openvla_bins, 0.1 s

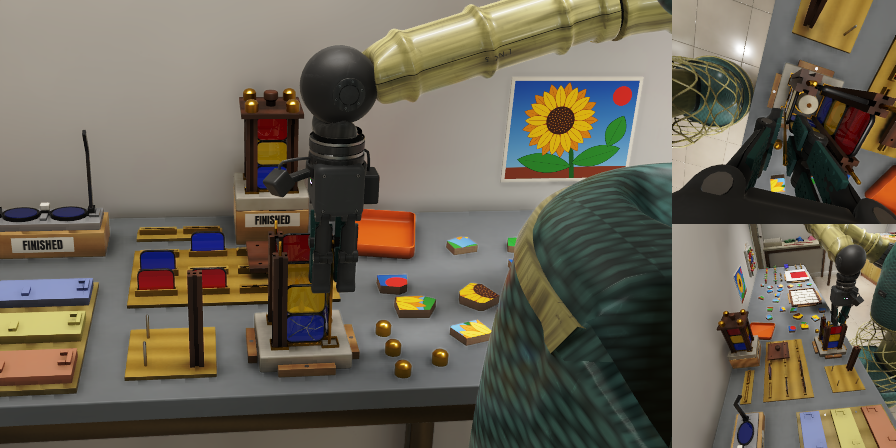R -5 59 1135, -4 92 39, -14 -39 91, 17. Base. Camera 1426, 3 -92 -40

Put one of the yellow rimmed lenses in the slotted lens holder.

128 131 129 128 128 128 39 128 128 128
